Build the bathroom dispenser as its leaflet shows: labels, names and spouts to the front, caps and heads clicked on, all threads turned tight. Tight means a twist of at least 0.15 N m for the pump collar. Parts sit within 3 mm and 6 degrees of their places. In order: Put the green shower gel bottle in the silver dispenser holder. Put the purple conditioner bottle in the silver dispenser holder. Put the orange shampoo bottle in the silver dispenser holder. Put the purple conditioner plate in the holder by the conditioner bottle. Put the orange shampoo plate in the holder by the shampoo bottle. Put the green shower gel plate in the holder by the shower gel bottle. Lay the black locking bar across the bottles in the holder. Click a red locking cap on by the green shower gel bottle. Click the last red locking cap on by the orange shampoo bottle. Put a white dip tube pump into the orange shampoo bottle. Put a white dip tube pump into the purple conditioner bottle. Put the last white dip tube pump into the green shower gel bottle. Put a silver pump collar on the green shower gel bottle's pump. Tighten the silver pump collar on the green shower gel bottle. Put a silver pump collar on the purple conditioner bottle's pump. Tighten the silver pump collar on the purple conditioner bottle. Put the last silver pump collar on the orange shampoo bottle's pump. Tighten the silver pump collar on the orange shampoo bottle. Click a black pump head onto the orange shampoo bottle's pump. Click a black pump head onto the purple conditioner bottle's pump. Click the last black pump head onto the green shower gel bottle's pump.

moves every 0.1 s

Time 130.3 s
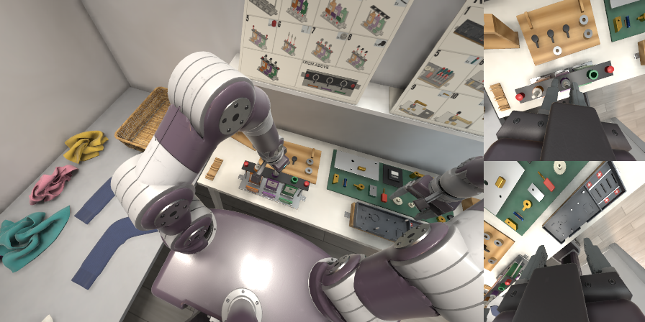C559 R632652301500600501560501420074e593546272 L532655340525594523568500427025e490543301

L476497545502488500500
L473503551502487500500
L471504551503487500500
L470505550503487500500
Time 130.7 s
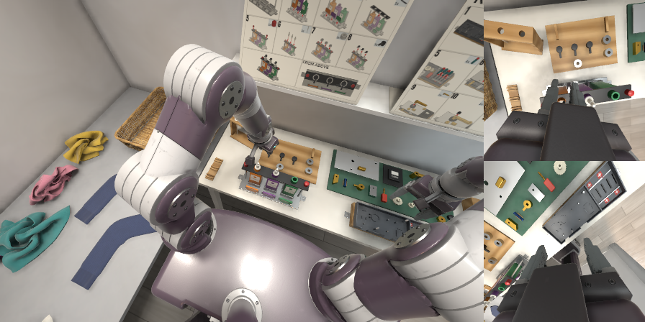C559 R632652301500600501560501420074e593546272 L522655359521593529580501439025e488545309

L470504549503488500500
L470504550503488499500
L470505550503487499500
L471505550503487499500
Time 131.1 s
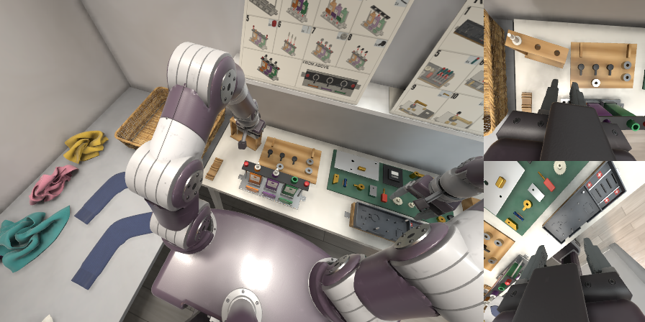C559 R632652301500600501560501420074e593545272 L512657379517592535589502454025e485549320

L471505550503487499500
L471504549502487499500
L472504547502488499500
L475504543503489499500
